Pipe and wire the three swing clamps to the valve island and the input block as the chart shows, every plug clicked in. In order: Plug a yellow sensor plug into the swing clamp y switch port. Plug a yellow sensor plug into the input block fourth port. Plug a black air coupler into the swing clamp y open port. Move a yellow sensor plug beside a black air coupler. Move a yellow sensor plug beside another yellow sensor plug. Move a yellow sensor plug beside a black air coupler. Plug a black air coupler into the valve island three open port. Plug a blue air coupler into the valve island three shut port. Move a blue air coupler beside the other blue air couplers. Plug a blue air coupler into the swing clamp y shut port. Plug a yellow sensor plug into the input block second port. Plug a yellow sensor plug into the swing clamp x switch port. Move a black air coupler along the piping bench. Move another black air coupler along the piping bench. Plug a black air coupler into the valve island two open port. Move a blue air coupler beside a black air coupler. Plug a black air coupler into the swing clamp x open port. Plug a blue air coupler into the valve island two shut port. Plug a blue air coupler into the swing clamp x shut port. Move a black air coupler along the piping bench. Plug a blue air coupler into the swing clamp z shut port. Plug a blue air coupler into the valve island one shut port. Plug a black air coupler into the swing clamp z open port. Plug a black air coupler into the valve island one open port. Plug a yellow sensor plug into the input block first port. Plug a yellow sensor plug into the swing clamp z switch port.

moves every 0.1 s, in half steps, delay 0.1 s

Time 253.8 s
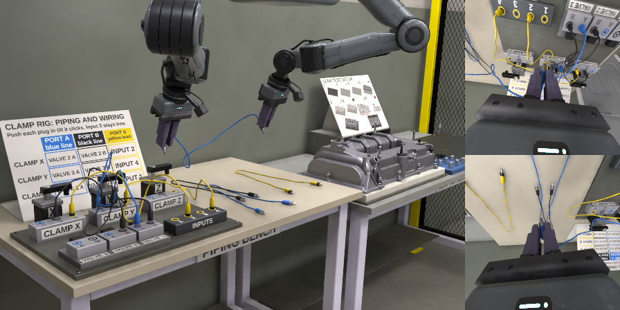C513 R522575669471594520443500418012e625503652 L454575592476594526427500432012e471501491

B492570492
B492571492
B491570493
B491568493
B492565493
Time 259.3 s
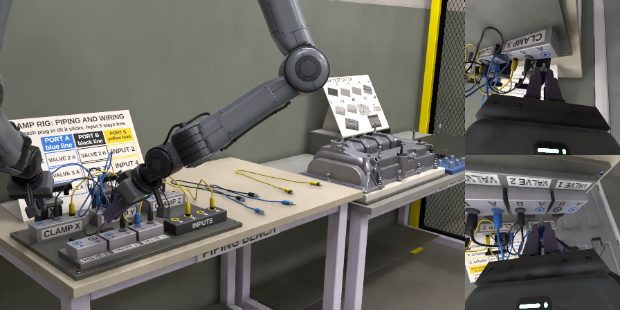C513 R429611555436571530457499410012e538523546 L381611573489571570401501484012e398528456

hold
hold
R500510500 L500512500
R501522502501500502500 L500522500
R501522502 L500522500
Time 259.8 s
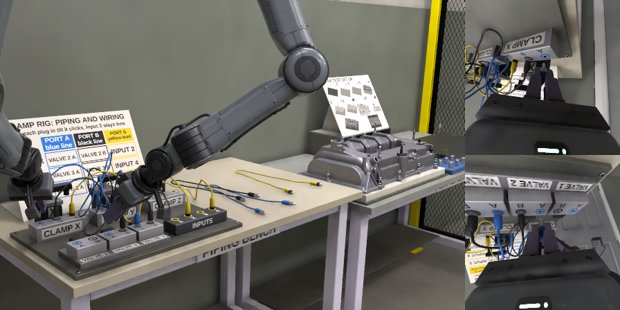C513 R429612555436571530457499410012e537523546 L381613573489571570401501484012e398528457

R500516500 L499518498
R500514500 L500514500
R500514500 L500512500
hold
L500504500
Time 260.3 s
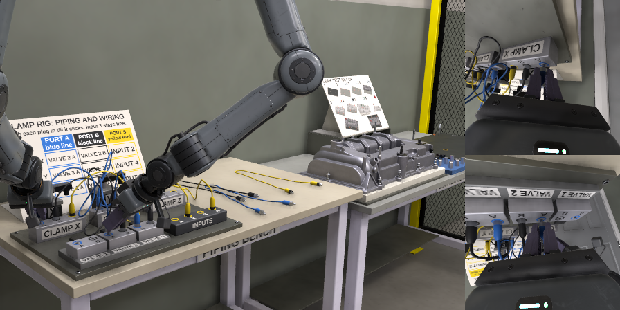C513 R429616555435570530457499410012e535524546 L381617573489571570401501484012e399528459

hold
hold
R501508502 L501508502
R501514502 L501514502
R501516502 L501516502
R501518502 L502518499
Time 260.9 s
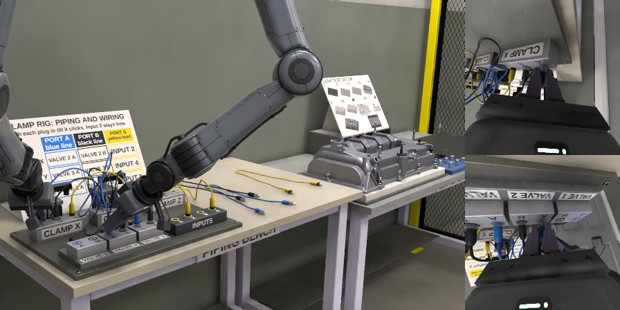C513 R429617555435570530457499410012e534525546 L381618573489570570401501484012e399529460

R501516502 L502516499
hold
hold
R503506501499500498515 L502506499498500501515
R503502501500500500509 L502502499500500500508
R503500501
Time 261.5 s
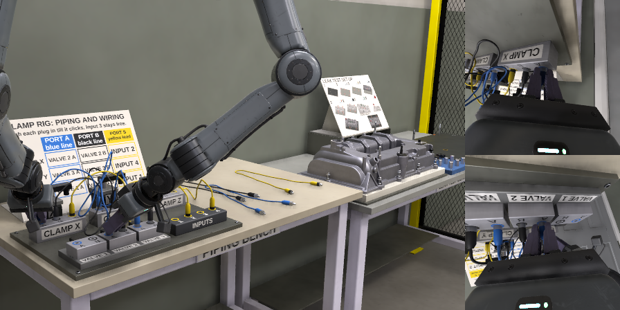C513 R429618555434569530457499410012e534525546 L381619573488570571401500483012e399529460

hold
hold
L500500500
L498498501
R501496497 L499494498
